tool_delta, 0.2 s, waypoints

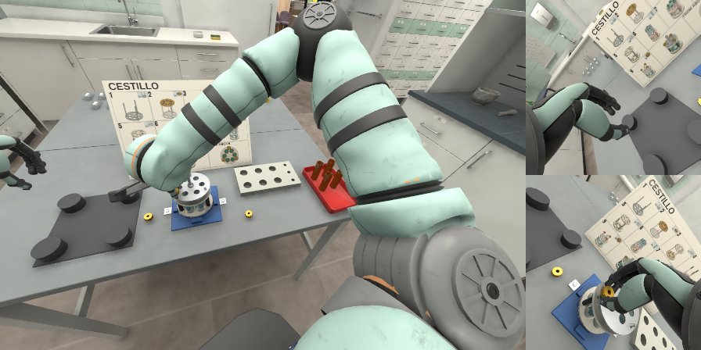R -190 381 297, -1 100 0, -40 0 92, 15, tips 12 26 104, 20 54 105, 5 54 105. L -419 294 243, 0 100 0, 30 0 -95, 28, tips 13 -19 105, 20 -59 106, 5 -60 106. Base. Camera 496, 7 71 70, 100 -9 0

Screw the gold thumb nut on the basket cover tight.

R501500500500500499486t502507498i499497499m500496498 L500500500t500500500i500500500m500500500 B500500500
